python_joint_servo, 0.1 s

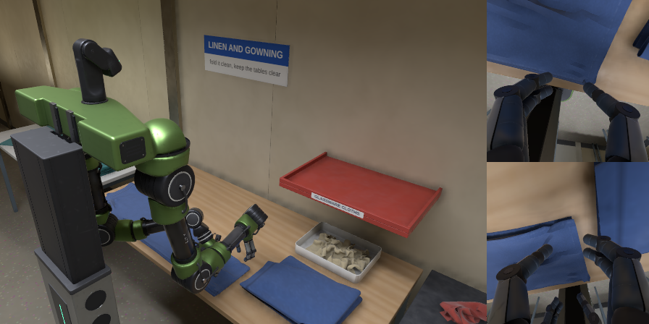R joints -4 6 97 38 -91 110, 509 -121 97, -1 0 -100, -19 -98 0, 45, tips 0 -32 146, 12 31 147, -12 30 147. L joints -41 -5 107 26 -71 140, 349 -78 82, -2 1 -100, 16 -99 -1, 46, tips 0 32 145, 12 -31 146, -12 -31 147. Torso joints 690. Base. Camera -408 -942 1107, 67 61 -43, 67 -74 1
right.servo_j([-0.076, 0.097, 1.697, 0.667, -1.581, 1.916])
right.gripper.move(0.045)
right.move_thumb(0.000, -0.032, 0.146)
right.move_index(0.012, 0.031, 0.147)
right.move_middle(-0.012, 0.030, 0.147)
left.servo_j([-0.723, -0.089, 1.861, 0.450, -1.244, 2.436])
left.gripper.move(0.046)
left.move_thumb(0.000, 0.032, 0.145)
left.move_index(0.012, -0.031, 0.146)
left.move_middle(-0.012, -0.031, 0.147)
torso.move(0.690)
base.move(0.000, 0.000, 0.000)

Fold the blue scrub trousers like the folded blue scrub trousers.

right.servo_j([-0.122, 0.143, 1.590, 0.694, -1.594, 1.789])
right.move_thumb(0.000, -0.033, 0.146)
left.servo_j([-0.741, -0.059, 1.792, 0.504, -1.241, 2.312])
left.move_index(0.012, -0.030, 0.146)
left.move_middle(-0.012, -0.030, 0.147)
